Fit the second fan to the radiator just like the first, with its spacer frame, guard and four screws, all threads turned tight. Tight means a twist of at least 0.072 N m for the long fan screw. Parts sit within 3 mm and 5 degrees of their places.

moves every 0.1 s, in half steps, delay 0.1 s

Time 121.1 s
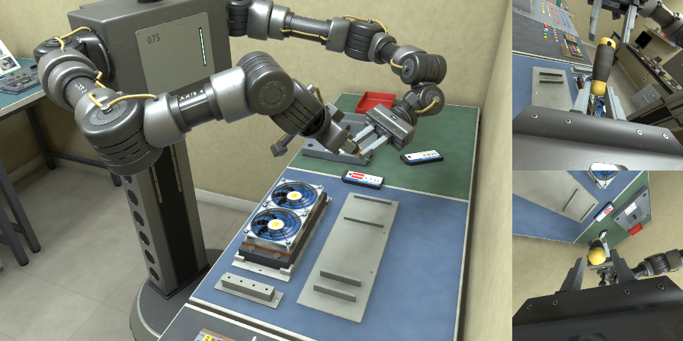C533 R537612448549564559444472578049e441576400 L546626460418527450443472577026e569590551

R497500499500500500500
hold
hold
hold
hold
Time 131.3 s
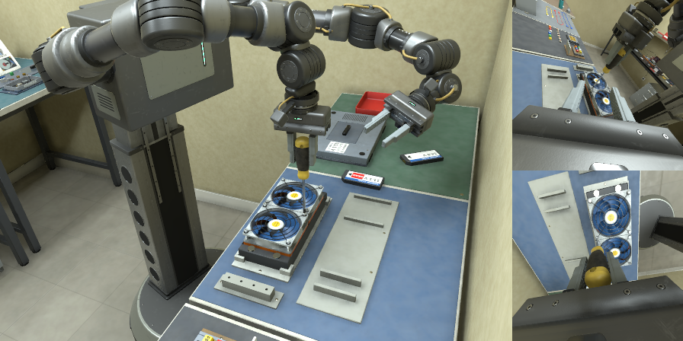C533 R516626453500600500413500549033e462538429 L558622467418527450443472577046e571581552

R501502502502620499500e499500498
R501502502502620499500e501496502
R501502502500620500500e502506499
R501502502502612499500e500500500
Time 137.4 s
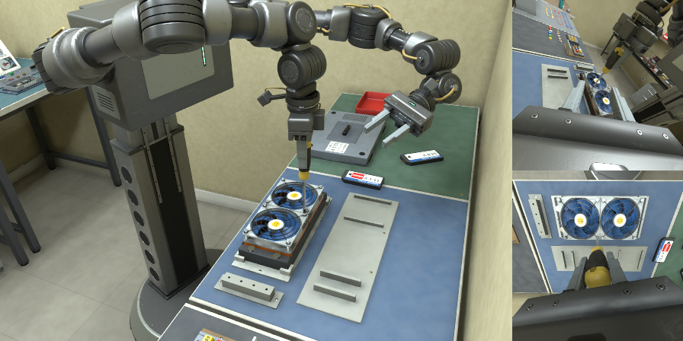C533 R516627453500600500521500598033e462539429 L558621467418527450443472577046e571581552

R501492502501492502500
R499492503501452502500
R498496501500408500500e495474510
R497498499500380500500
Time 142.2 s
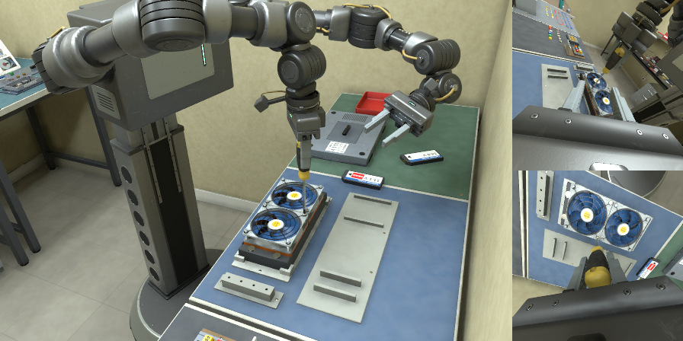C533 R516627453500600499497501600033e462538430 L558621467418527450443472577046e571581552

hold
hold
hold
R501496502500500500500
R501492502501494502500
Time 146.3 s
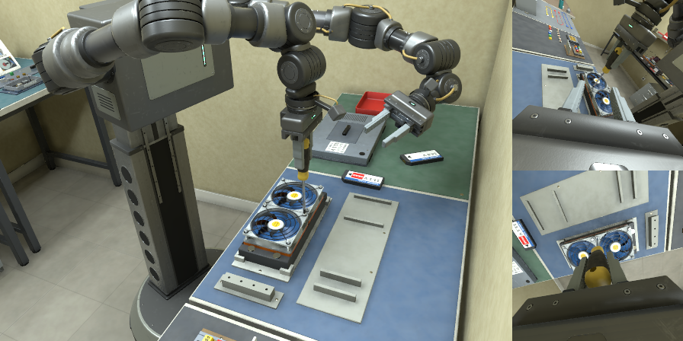C533 R516627452500600500443500418033e462539429 L558621467418527450443472577046e571581552

R499502503500626500500e502506499
R499502503502626499500e503500503
R499502503502626499500e500500500
R499502503502626499500e500500500
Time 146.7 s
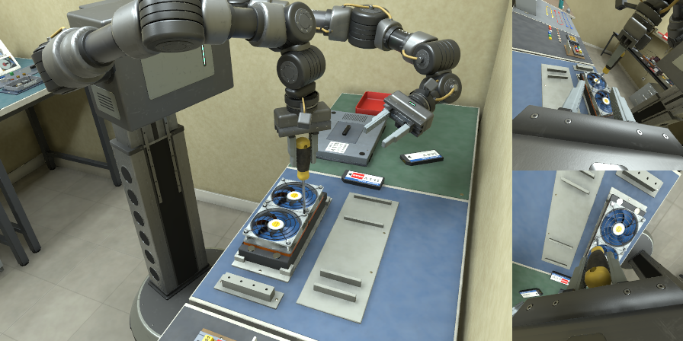C533 R516627453500600499400500491033e462539429 L558621467418527450443472577046e571581552

R501502502502626499500e503502501
R501502502503628501500e502506499
R501502502503626501500e503502503
R501502502502624499500e503502501
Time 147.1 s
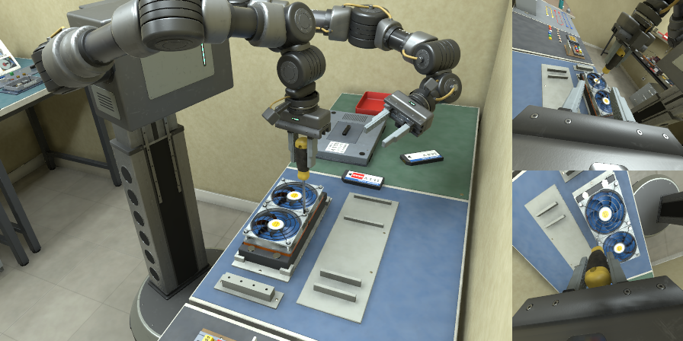C533 R516627453500600500429500571033e462538429 L558621467418527450443472577046e571581552

R499502503502624499500e500498500
R499502503502618499500
R501502502502578499500
hold
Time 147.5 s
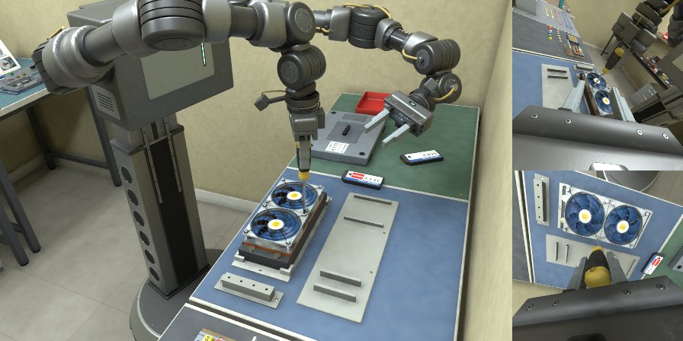C533 R516627453500600499506501600033e462539429 L558621467418527450443472577046e571581552

hold
hold
R498496501502500499500
R498492501503494501500
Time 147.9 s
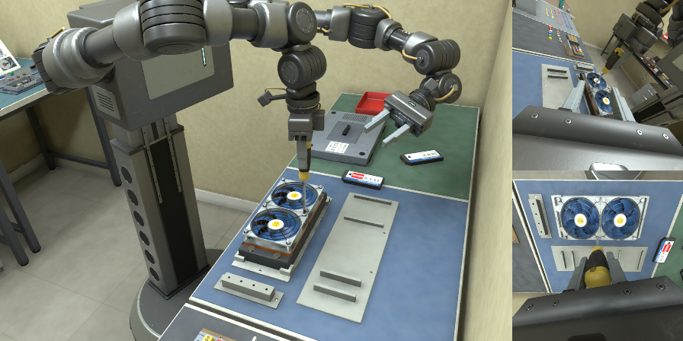C533 R517627453500600499521501598033e462540429 L558621467418527450443472577046e571581552

R500492500501452502500
R500496500500406500500
R498498501500380500500e495468517
R498498501500376500500
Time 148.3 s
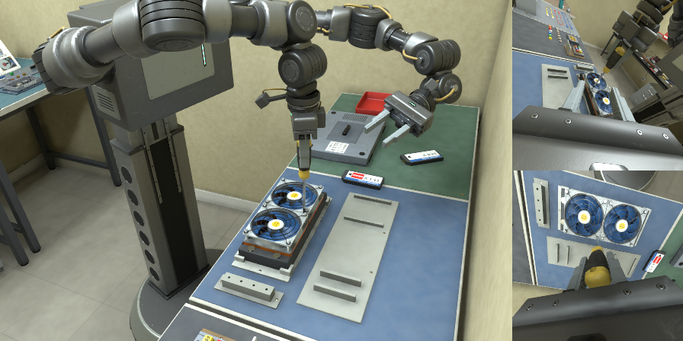C533 R517626453500600500490500600033e462538430 L558622467418527450443472577046e571581552

R498498501500374500500
R500498500500374500500
R499498498500376500500e497468520
R499498498500374500500
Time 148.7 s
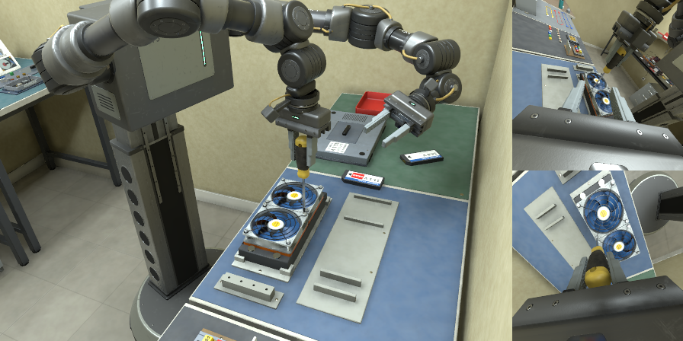C533 R516626453500600500418500557033e461532433 L558621467418527450443472577046e571581552

R499498498500374500500
R497500499500374500500e498484513
R499500498500374500500e498492507
R500500500500374500500e499496503
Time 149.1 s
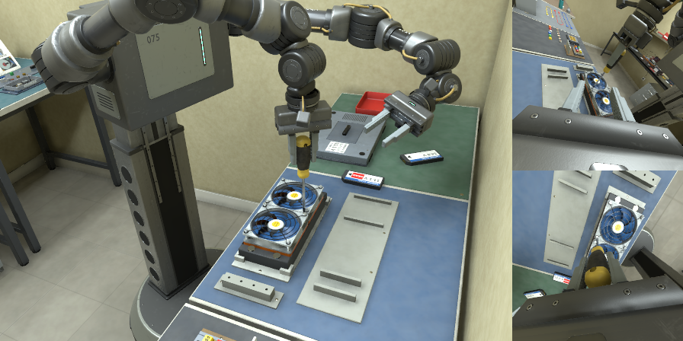C533 R516626453500600500403500475033e461527437 L558621467418527450443472577046e571581552

R502498499500374500500e500500500
R500498500500374500500e499502498
R500500500500374500500e500500500
R500500500500376500500e500500500
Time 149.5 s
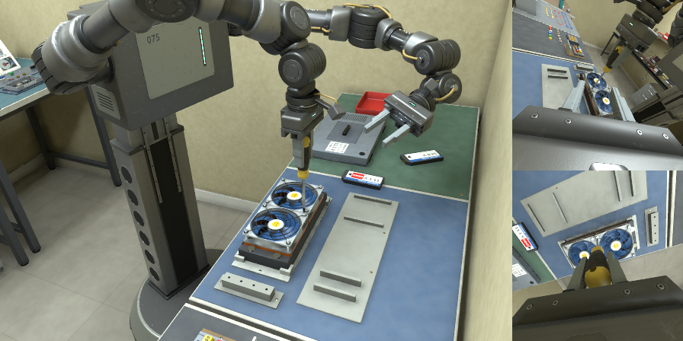C533 R516626452500600500458500409033e461527437 L558622467418527450443472577046e571581552

R500498500500374500500e499502498
R500500500500372500500
R500498500500374500500e501498504
R501498502500372500500e503500501
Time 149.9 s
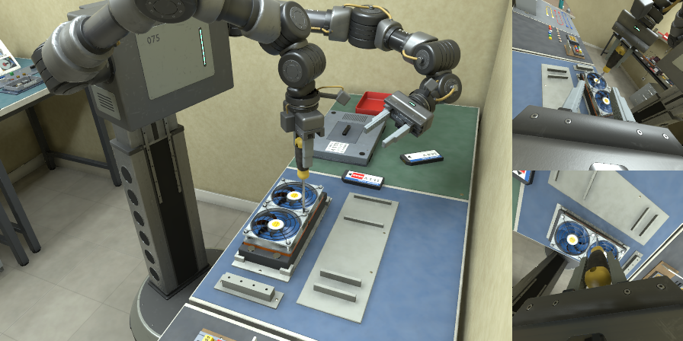C533 R517626452500600500541500409033e461526438 L558622467418527450443472577046e571581552

R501500502501374502500e502502499
R500500500500382500500e503502501
R500504500500424500500
R500508500500476500500
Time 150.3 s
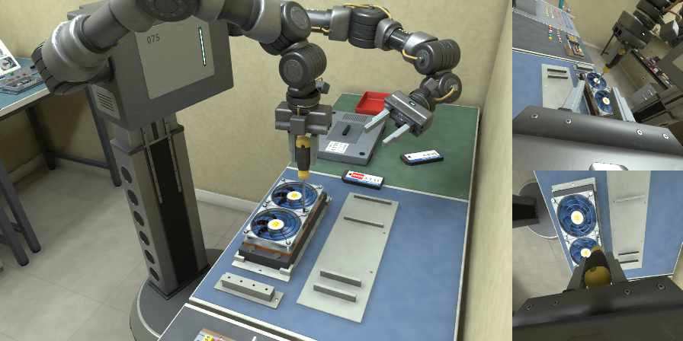C533 R517626453500600500596500472033e461526438 L558621467418527450443472577046e571581552

R498508501500542500500
R498504501500592500500
R497502499502620499500
R497502499502628499500
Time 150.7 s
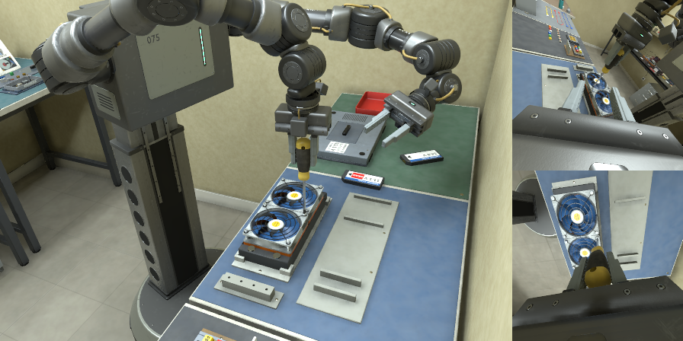C533 R517627453500600499591499458033e462529436 L558621467418527450443472577046e571581552

R497502499502628499500
R498502501502626499500
R498502501502628499500e503526484
R498502501502628499500
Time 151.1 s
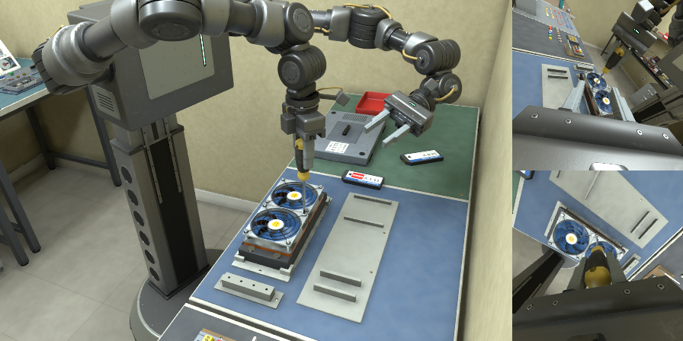C533 R517627452500600499526499404033e462535431 L558621467418527450443472577046e571581552

R498502501502626499500
R498502501502628499500e501514491
R498502501503628501500e501506497
R499502503502628499500e500498500
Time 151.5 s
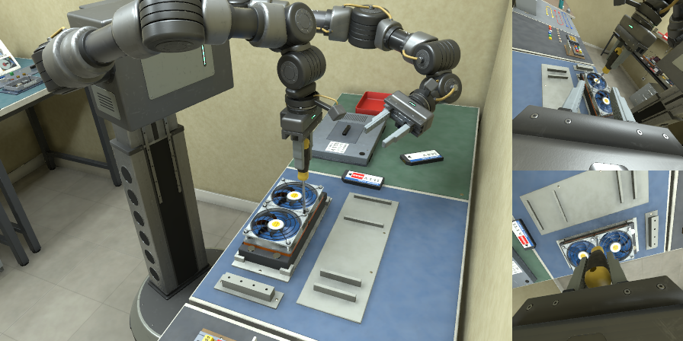C533 R516627452500600499443500418033e462539429 L558621467418527450443472577046e571581552

R499502503500626500500e501508497
R499502503502626499500e500500500
R499502503502626499500e500502500
R499502503502626499500e500500500
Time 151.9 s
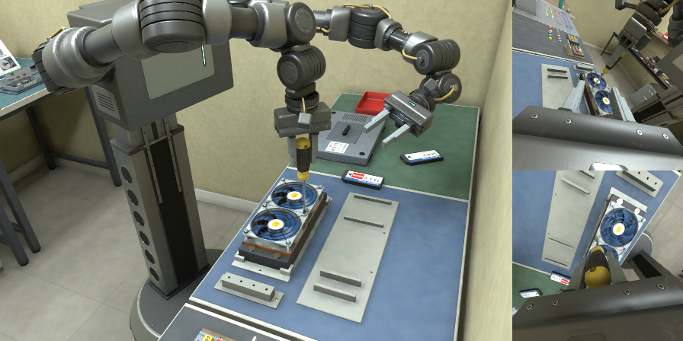C533 R516627452500600499400500491033e462539429 L558622467418527450443472577046e571581552

R499502503502626499500e502502499
R501502502503624501500e502504499
R501502502503624501500e501500502
R501502502502626499500e502506499
